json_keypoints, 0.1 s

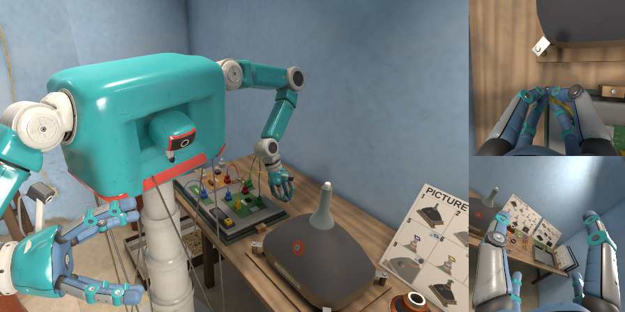R 439 -319 502, 53 84 -7, 85 -53 1, 126, tips 0 -73 123, 72 0 123, 0 72 123, -72 0 123. L 225 406 100, 40 14 -91, 47 -88 7, 2, tips 0 11 121, 5 0 122, 0 -5 123, -12 0 121. Base. Camera 742 -454 801, -59 65 -47, 74 67 0
{"right": {"points": [375.6, -419.9, 510.5, 377.4, -279.7, 501.5, 501.2, -357.4, 502.4], "thumb": [0.0, -72.6, 123.2], "index": [72.4, 0.0, 123.3], "middle": [0.0, 72.4, 123.3], "ring": [-72.4, 0.0, 123.3]}, "left": {"points": [177.6, 388.4, 209.0, 230.5, 395.9, 101.0, 220.1, 415.5, 99.5], "thumb": [0.0, 11.1, 121.0], "index": [4.9, 0.0, 122.3], "middle": [0.0, -4.5, 122.9], "ring": [-12.4, 0.0, 121.5]}, "base": [0.0, 0.0, 0.000]}

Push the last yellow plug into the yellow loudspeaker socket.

{"right": {"points": [375.7, -420.0, 510.5, 377.5, -279.8, 501.6, 501.3, -357.4, 502.5]}, "left": {"points": [163.3, 355.5, 209.7, 213.5, 339.5, 101.4, 204.4, 356.7, 96.5], "thumb": [0.0, -9.9, 106.0], "index": [-26.1, 0.0, 92.3], "middle": [0.0, 28.4, 90.9], "ring": [18.6, 1.0, 97.5]}}
